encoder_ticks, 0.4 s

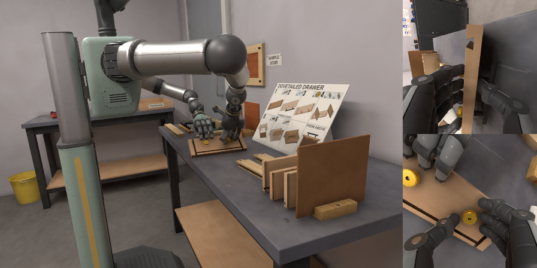R joints 87 59 -101 120 -47 4 118, 475 -123 859, 11 55 -83, 83 40 38, 28, tips 0 -24 145, 23 21 146, 0 22 147, -23 21 146. L joints 67 43 -93 113 -31 14 53, 396 -64 856, -18 -85 -50, 10 49 -87, 12, tips 0 16 145, 23 -14 146, 0 -14 146, -23 -13 146. Torso joints 676. Base. Camera -29 -1110 1141, 35 91 -22, 92 -38 -7
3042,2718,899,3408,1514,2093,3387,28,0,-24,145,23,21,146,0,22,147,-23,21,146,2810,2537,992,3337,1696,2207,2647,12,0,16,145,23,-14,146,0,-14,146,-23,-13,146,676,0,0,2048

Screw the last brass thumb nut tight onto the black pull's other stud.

3076,2711,851,3405,1536,2102,2800,27,0,-24,145,23,21,146,0,22,146,-23,20,146,2807,2536,990,3334,1699,2208,2643,0,0,-3,137,23,-4,142,0,-4,141,-23,-2,141,680,0,0,2048
